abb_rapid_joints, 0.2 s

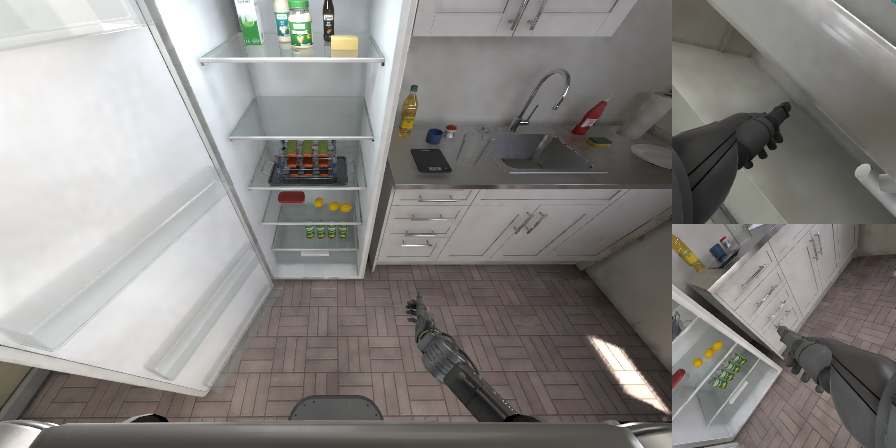R joints -24 33 -23 113 -19 -37 146, 387 -193 89, 61 64 -47, 46 -77 -44, 0, tips 54 81 67, 19 68 88, 4 70 93, -11 66 89, -27 57 77. L joints -31 70 85 41 109 -59 -70, 267 851 477, 65 28 -70, -67 -21 -71, 0, tips 54 -80 67, 20 -68 88, 4 -71 93, -11 -66 89, -26 -58 77. Torso joints 929. Base. Head 0 49. Camera 128 2 757, 66 0 -75, 0 -100 0
T_ROB_R: MoveAbsJ [-24.3,33.3,-22.7,113.2,-19.5,-36.6,146.4], vmax, fine, tool0;
T_ROB_R: g_MoveTo 0.0;
T_ROB_R: Set_thumb [54.1,80.6,67.2];
T_ROB_R: Set_index [19.5,67.6,88.1];
T_ROB_R: Set_middle [4.1,70.2,93.3];
T_ROB_R: Set_ring [-10.8,66.1,88.8];
T_ROB_R: Set_little [-26.6,57.3,76.5];
T_ROB_L: MoveAbsJ [-31.3,69.8,84.6,40.5,109.1,-59.3,-70.0], vmax, fine, tool0;
T_ROB_L: g_MoveTo 0.0;
T_ROB_L: Set_thumb [54.4,-79.9,67.3];
T_ROB_L: Set_index [19.6,-67.6,88.1];
T_ROB_L: Set_middle [4.1,-70.8,93.2];
T_ROB_L: Set_ring [-11.2,-65.6,89.0];
T_ROB_L: Set_little [-26.5,-57.7,76.9];
Set_torso [928.8];
Set_base [0.0,0.0,0.0];
Set_head [0.0,48.7];

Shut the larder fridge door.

T_ROB_R: MoveAbsJ [-24.2,33.3,-22.8,113.1,-19.4,-36.5,146.4], vmax, fine, tool0;
T_ROB_R: Set_thumb [54.1,80.7,67.1];
T_ROB_R: Set_index [19.4,66.8,87.2];
T_ROB_R: Set_middle [4.1,70.3,93.5];
T_ROB_R: Set_ring [-10.8,65.7,89.0];
T_ROB_R: Set_little [-26.5,57.9,75.9];
T_ROB_L: MoveAbsJ [-31.3,69.7,84.6,40.8,109.0,-59.2,-69.9], vmax, fine, tool0;
T_ROB_L: Set_thumb [54.4,-79.9,67.4];
T_ROB_L: Set_index [19.3,-67.0,87.5];
T_ROB_L: Set_middle [4.2,-70.5,92.9];
T_ROB_L: Set_ring [-11.1,-65.6,88.5];
T_ROB_L: Set_little [-26.5,-57.6,76.3];
Set_base [0.1,0.0,0.0];
